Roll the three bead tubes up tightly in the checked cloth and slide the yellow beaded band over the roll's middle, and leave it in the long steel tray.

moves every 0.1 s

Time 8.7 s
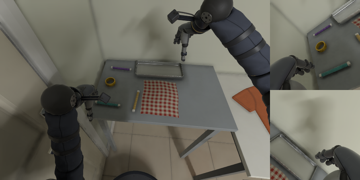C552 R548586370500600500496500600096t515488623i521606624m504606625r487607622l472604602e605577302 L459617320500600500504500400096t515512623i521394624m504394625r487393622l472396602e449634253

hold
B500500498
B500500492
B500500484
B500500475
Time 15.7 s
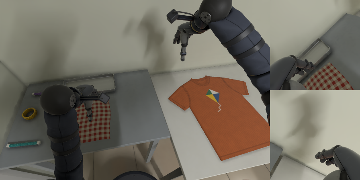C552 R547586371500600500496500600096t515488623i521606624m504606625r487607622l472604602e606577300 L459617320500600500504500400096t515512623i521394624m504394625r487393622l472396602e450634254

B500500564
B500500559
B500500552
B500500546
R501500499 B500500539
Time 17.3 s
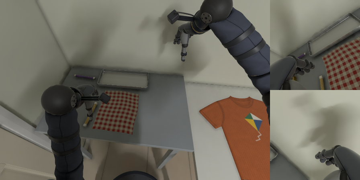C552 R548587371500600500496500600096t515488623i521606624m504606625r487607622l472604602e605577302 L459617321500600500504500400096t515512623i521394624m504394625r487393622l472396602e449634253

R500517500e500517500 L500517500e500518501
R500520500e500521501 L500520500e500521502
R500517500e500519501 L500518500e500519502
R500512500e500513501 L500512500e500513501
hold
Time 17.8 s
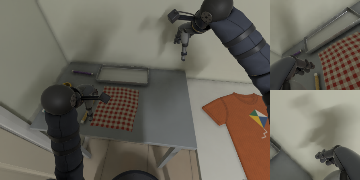C552 R548586370500600500496500600096t515488623i521606624m504606625r487607622l472604602e605577302 L459617320500600500504500400096t515512623i521394624m504394625r487393622l472396602e449634253

hold
hold
hold
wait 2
Li501500500m501500500r500516501l500505502
Li502500500r500543492l502529507
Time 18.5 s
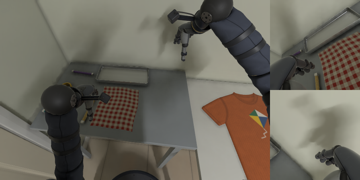C552 R548586371500600500496500600096t515488623i521606624m504606625r487607622l472604602e605577302 L459617320500600500504500400096t515512623i521394624m504394625r487397622l472397603e449634253

Li502500500m502500500r502562465l506558491
Lr503547448l507558463
Ll505532455
Ll501507468
Ll500500490
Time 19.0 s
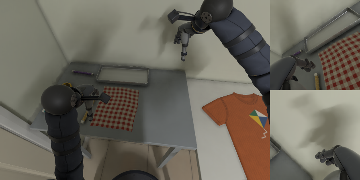C552 R548586371500600500496500600096t515488623i521606624m504606625r487607622l472604602e605577302 L459617320500600500504500400096t515512623i523394624m506394625r490460571l479462565e449634253

Lr500499496l500500495
Lr500500498l501500498
Ri501500500m501500500r500484501l500495502 Lr500500498
Ri502500500r500456492l502471507 Lr500500498l500499499
Ri502500500m502500500r502438465l506442491
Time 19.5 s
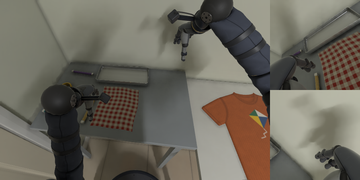C552 R548586370500600500496500600096t515488623i522605624m505606625r487586622l472594606e605577302 L459617320500600500504500400096t515512623i523394624m506394625r490460567l479462560e449634253

Rr503453448l507442463 Lr500500499
Rl505468455
Rr501497481l501493468
Rl500500490
R499500500t500502501i500496501m500498500r500501495l500501495 L499500500t500498501i500504501m500502500
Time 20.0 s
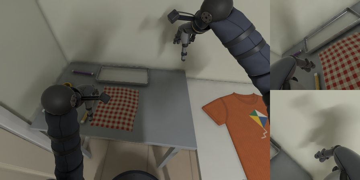C552 R548586370500600500496500600096t515488623i523606624m506606625r490539570l479538562e605577302 L459617320500600500504500400096t515512623i523394624m506394625r490460566l479461559e449634253

R496502498500500501500t500511501i500486501m500489500r500501496 L494501500500501501500t500490501i500514501m500511500e489501500
R492504496500499503500t500511501i501486501m500488500 L486502501500502502500t500489501i501514501m500512500e475501501
R487506495499498505500t500513501i501489500m500488500 L478504502500502502500t500486501i501511500m500512500e463499500
R483508493499498506500t500512500i500489500m500488500 L473505503500503502500t500488500i500511500m500512500e454497497
R482509492499498506500t500512500i500489500m500488500 L471505504500504503500t500488500i500511500m500512500e454495494
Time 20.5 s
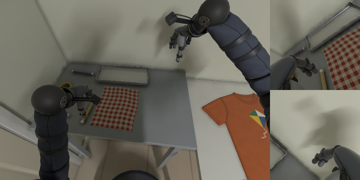C552 R543589368493600499494500600070t515504625i524587626m506590625r490540566l478539560e604580302 L450618321497600500500500400070t515496625i524413626m506410625r490460566l479461559e434633253

R483509493499498506500t500511500i500489500m500488500 L470505503501504503500t500488500i500511500m500512500e465495491
R483509493499498506500t500511500i500488500m500488500 L471505503501503503500t500489500i500512500m500512500e476497489
R483508492499498506500t500510500i500495500m500488500 L472505503500503504500t500490500i500505500m500511500
R483508493500498506500t500509500i500494500m500495500 L471505503500504504500t500492500i500505500m500505500
R483509493500498506500t500503500m500496500 L470505503500504503500t500497500m500503500
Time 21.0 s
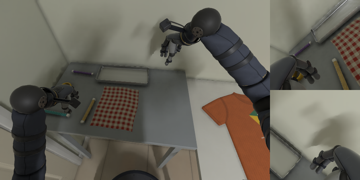C552 R533593364482598497490501599038t515520625i524573626m506572625r490540566l478539560e602585301 L434621323490600501493500400038t515480625i524427626m506427625r490460566l479461559e419631248

R482509493499498507500t500503500 L471505503501503503500t500501500
R483509493499498507500t500503499i500497499m500496499 L471505503501503504500t500496499i500504499m500504499r500500499l500500499
R483509493499497506500t500501500i500500499m500499500 L471506503500504504500t500499500i500500499m500501500r499500500l501500500
R482509493499498506500t500501500 L471506503500504504500t500499500i500499500
R482509492499498506500i500501500 L472508503500504504500l500500501
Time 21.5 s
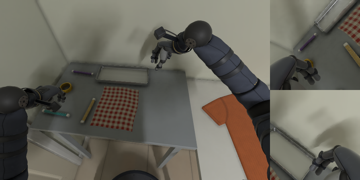C552 R522598360471595495485501599032t515523624i524570625m506570625r490540566l478539560e600591299 L417624325484599502486500401033t515478624i524429625m506429625r490460566l479461559e410628242

R483509492500498507500 L473511503501504504500
R483509493499498507500e494514495 L478517502501503503500r501500500
R483508493499498506500e492513496 L484522502
R486507495500498505500 L490521501
R491506496500499504500 L496516500
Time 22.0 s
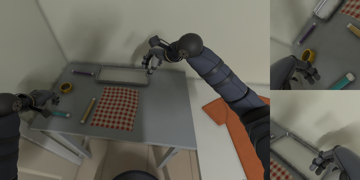C552 R513603356460591492482500598032t515523624i524570625m506570625r490540566l478539560e597597297 L407634326480598504482500402034t515478624i524428625m506429625r490460566l478461560e408627234

R495503497 L500509500
hold
hold
hold
hold
R498500499499500501500
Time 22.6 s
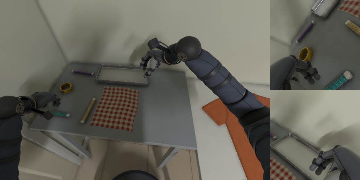C552 R511604356458591492481500598032t515523624i524570625m506570625r490540566l478539560e597598296 L406636326480598504482500402034t515478624i524428625m506429625r490460566l478461560e409628233

R493500497497500504500
R488500495494500507500e497501501
R483501492492501509500e497500502
R478500490489501512500e496501502
R473499487486501515500e494503502
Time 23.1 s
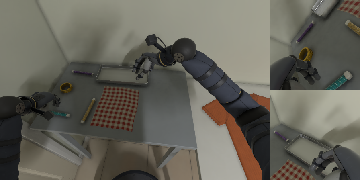C552 R502604351443580479481512597032t515523624i524570625m506570625r490540566l478539560e595599297 L407636326480598504482500402034t515478624i524428625m506429625r490460566l478461560e409628233

R470497485482502517500e493503503
R467495482478503519500e491503503
R465492482475504521500e490504502
R463489480471505522500e489504502
R463485481466506522500e488504503
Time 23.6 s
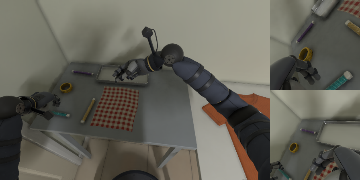C552 R481598340418536456476549584032t515523624i524570625m506570625r490540566l478539560e589601298 L406636326480598504482500402034t515478624i524428625m506429625r490460566l478461560e409628233

R464482482462506522500e487504504
R466480485458507522500e487505503
R468478489453507521500e486505503
R470478494449506520500e484505503
R472480499445506519500e483505502
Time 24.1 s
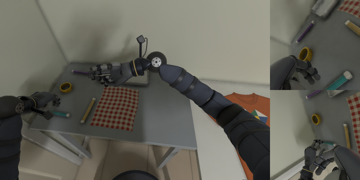C552 R463583334412463469456587523032t515523624i524570625m506570625r490540566l478539560e581603300 L406636326480598504482500402034t515478624i524428625m506429625r490460566l478461560e408628233

R473483505441506517500e483505502
R475488510438505515500e482504502
R477494514436503513500e482504502
R478500516434502512500e482504501
R480502515436501512500e482505500
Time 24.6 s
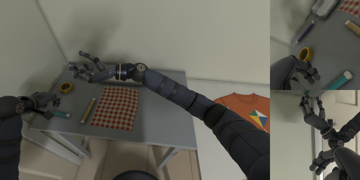C552 R450579344426447540435543437032t515523624i524570625m506570625r490540566l478539560e572605301 L407636326480598504482500402034t515478624i524428625m506429625r490460566l478461560e409628233

R482501511440499513500e484505499
R484502508442498513500e486505499
R485505506443498512500e486504498
R484510503444497510500e486504498
R482515499445496509500e486504498
